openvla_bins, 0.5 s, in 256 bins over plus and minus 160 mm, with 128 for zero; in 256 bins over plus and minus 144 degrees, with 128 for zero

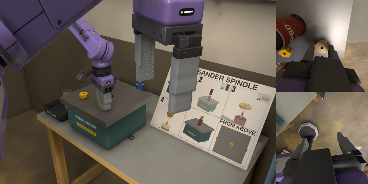R 32 -9 341, -1 89 46, 39 42 -82, 94. L -128 43 908, 0 89 46, 55 39 -74, 44. Base. Camera 624, 1 -89 -46

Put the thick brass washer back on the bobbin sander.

128 128 128 128 128 128 255 127 54 114 128 118 123 92 128 128 128
